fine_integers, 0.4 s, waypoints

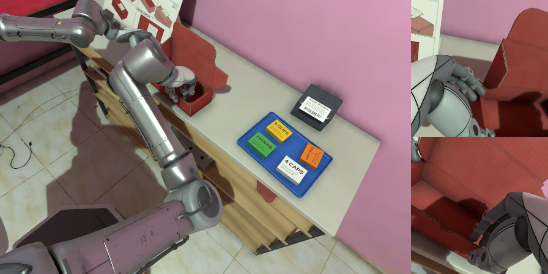R 630 -10 820, -1 0 -100, 100 -7 -1, 13, tips 16 36 134, 26 65 135, 6 65 135, -11 46 62. L 679 159 830, -2 -77 -64, -99 -8 13, 53, tips 13 -16 134, 26 -85 135, 6 -85 136, -11 -86 131. Base. Camera 280 -366 1372, 45 30 -84, 66 -75 9
62977,-954,82038,-22958,-21352,71,1264,1619,3619,13409,2574,6489,13525,636,6516,13466,-1067,4594,6199,67901,15940,83025,17920,-15487,7079,5308,1290,-1579,13372,2582,-8479,13544,607,-8535,13565,-1139,-8633,13117,0,0,0

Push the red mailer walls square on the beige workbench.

62887,-2366,86038,-22013,-22462,-1196,3344,1446,2586,13414,2575,7540,13530,636,7537,13476,-1069,4468,6951,67901,15940,82225,17949,-15454,7000,5310,1283,-1643,13384,2491,-8567,13561,604,-8533,13570,-1142,-8614,13115,-4,-6,-7
